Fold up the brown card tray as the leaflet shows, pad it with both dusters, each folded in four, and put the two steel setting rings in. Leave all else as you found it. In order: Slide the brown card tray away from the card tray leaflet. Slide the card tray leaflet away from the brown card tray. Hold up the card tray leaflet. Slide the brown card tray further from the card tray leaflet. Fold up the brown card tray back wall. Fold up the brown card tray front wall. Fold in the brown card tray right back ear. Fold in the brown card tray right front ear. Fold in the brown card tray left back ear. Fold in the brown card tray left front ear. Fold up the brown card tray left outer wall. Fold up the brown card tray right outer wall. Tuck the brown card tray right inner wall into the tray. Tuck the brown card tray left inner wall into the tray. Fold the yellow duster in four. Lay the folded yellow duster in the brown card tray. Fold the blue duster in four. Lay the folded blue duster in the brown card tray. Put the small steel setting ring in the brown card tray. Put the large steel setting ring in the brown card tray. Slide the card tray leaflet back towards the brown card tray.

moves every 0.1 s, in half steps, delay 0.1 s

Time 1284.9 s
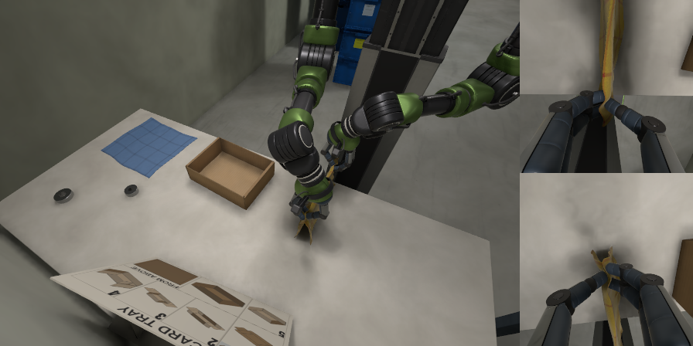C549 R529640332500600499417500556000t500493643i512508645m488506645e541582425 L557640377500600500418500557000t500506643i512493645m488493645e655585391

R495464544 L498464540
R496472539 L499474538
R497480537 L503480535
R499482536 L503482535
R499484536 L502484533
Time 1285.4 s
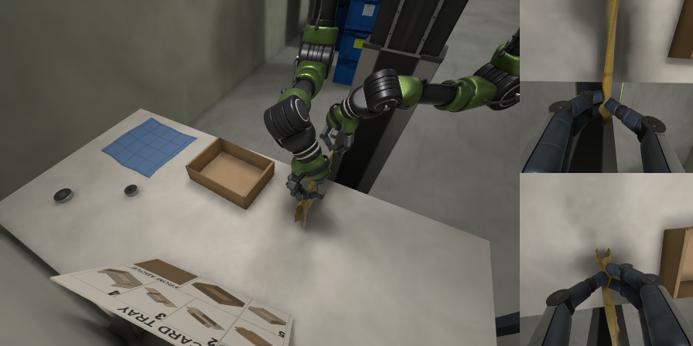C549 R527633340500600500417500556000t500493643i512508645m488506645e543584432 L557633385500600500418500557000t500506643i512493645m488493645e656585390

R499486536 L503486535
R501488535 L502488533
R501490535 L502490533
R502492533 L504492532
R501494531i500493497 L504494532
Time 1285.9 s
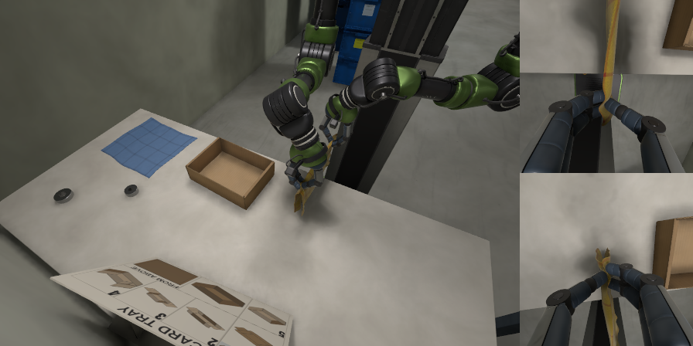C549 R527630348500600500417500556000t500493643i512508645m488506645e544585438 L557630392500600500418500557000t500506643i512493645m488493645e657585388

R503496524 L503496524
R502498514
hold
hold
hold
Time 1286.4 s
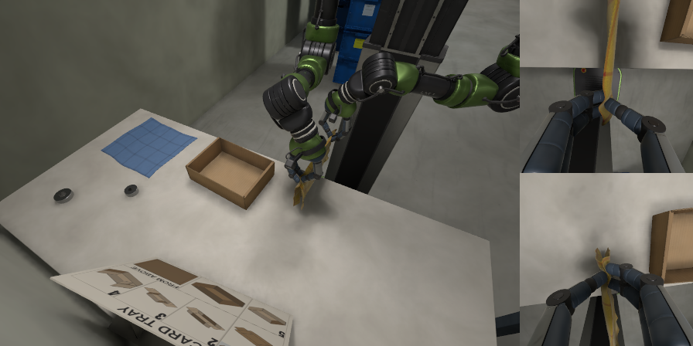C549 R527630352500600500417500556000t500493643i512507645m488506645e545585440 L557630396500600500418500557000t500506643i512493645m488493645e657584387

R504512501503500503500 L504512501503500503500
R510524499504500507500 L510526499505500509500
R515534495507500510500 L515536495507500510500
R518536490508500512500 L518538492508498512500
R521538487508500512500 L522540489508498512500
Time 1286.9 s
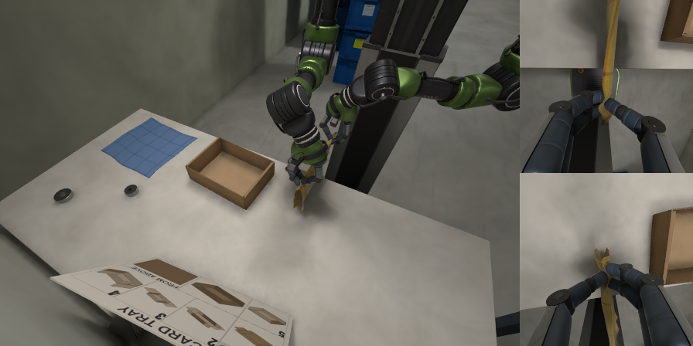C549 R528634351496600503417495556000t500493643i512507645m488506645e546585440 L558634395496600503418495557000t500506643i512493645m488493645e662583388

R523540486506500513500 L523542486506500513500
R528542483508500512500 L528544483508500512500
R533544479509500514500 L533546479509500514500
R540546475509500514500 L540546475511500515500
R545548471509500516500 L545550471509500516500
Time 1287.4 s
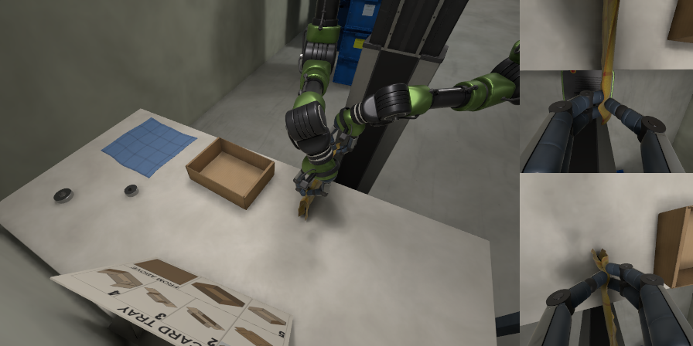C549 R534644347486599510419483555000t500493643i512507645m488506645e546585435 L564644391486599510419483556000t500506643i512493645m488493645e671581394

R549548468509500516500 L549550468511500515500
R550548467511500515500 L550550465509500516500
R550546467511500513500 L550548465509500516500
R549544468509500514500 L549546468509500514500
R547542468509500514500 L547544470509500514500
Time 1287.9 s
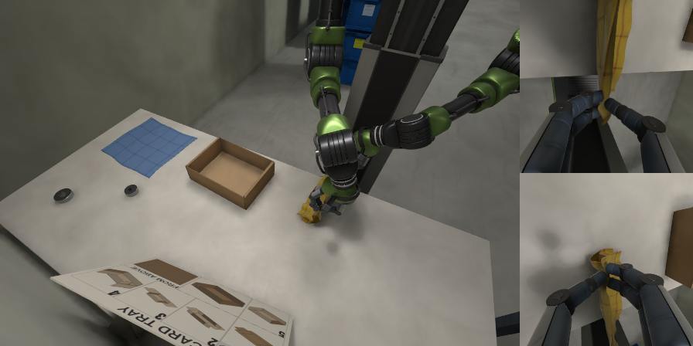C549 R543653341476595517421470554000t500493643i512507645m488506645e548583426 L573653385476596517421470554000t500506643i512493645m488493645e673578404

R547542468509500514500 L547542470509500514500
R545538471508500512500 L543538472509500514500
R542534474508500512500 L540534473508500512500
R535528478506500511500 L535530476507500510500
R531522480504500507500 L531526480506500506500
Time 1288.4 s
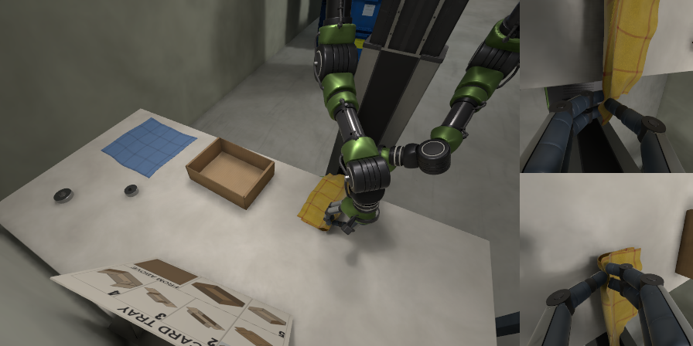C549 R553663334465590525426457551000t500493643i512507645m488506645e553577409 L584663378464590524425457551000t500506643i512493645m488493645e661579417

R528520483502500506500 L528522483504500505500
R526518483501500504500 L524520484503500503500
R523518486501498504500 L523518486501500504500
R519516488503500503500 L520516490503500503500
R518512490503500503500 L518512490503500503500
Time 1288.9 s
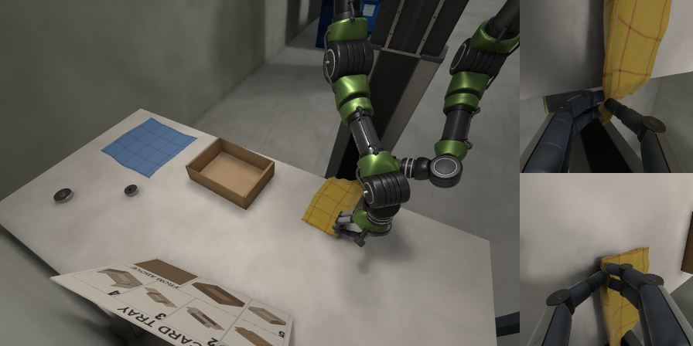C549 R559668330461588527427452550000t500493643i512507645m488506645e557571399 L589668374460588527427452549000t500506643i512493645m488493645e652580417

R514508491503500503500 L514510491503500503500m500506498
hold
R504500499
hold
hold
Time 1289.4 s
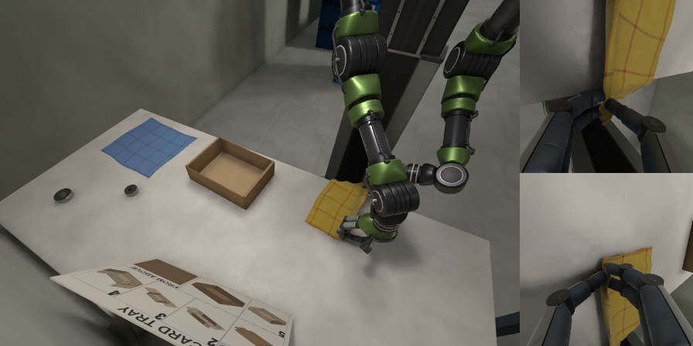C549 R562669328459587529428450549000t500493643i512507645m488506645e559567394 L592669372458586528428450548000t500506643i512493645m488493645e650581416

hold
hold
R501498502497500497500 L503498501496500495500
R502494499493500492500t500503499i500496499m500498499 L504494499493500492500t500497499i500502499m500503499
R504492499490500488500t500496501i500503500m500504500 L506492498492500488500t500504501i500496500m500497500
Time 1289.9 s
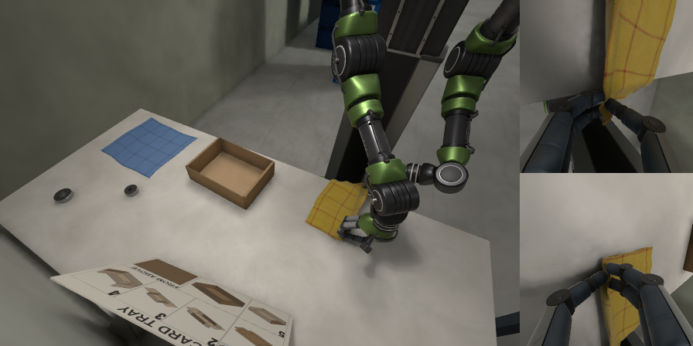C549 R562669328460587528428451549000t500493643i512507645m488506645e559568394 L592669372460587527428451549000t500506643i512493645m488493645e650581416

R506490498490500488500t500491502i500507501m500508501 L508490498492500488500t500509502i500493501m500493501
R508492498492500488500t500487502i500511501m500512502 L510492497490500488500t500514503i500488502m500488502
R511490494492500488500t500493502i500507501m500507502 L511492494490500488500t500508502i500494502m500493502
R514490491489500485500t500493501i500507501m500507501 L512492492489500485500t500507501i500493501m500493501
R518490490488500483500 L516490491488500483500m500496500
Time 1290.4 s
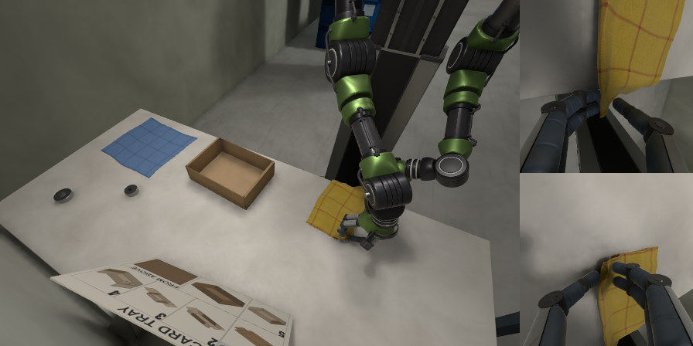C549 R564667326469593521423463552019t500481646i512517647m488517647e556573402 L594668371469593521423463552019t500518646i512483647m488483647e653579419

R521490487486500481500t500496500i500504500m500504500 L520490490488500481500t500504500i500495500m500495500
R523488486486500481500t500497500i500503500m500503500 L522488489488500481500i500497500
R521488487486500481500t500497500i500503500m500504500 L521488487486500481500t500504500i500497500m500496500
R516486491488500481500t500497500i500503500 L519486488486500481500i500497500
R510484497489500485500i500503500m500503500 L514484491486500483500t500503500
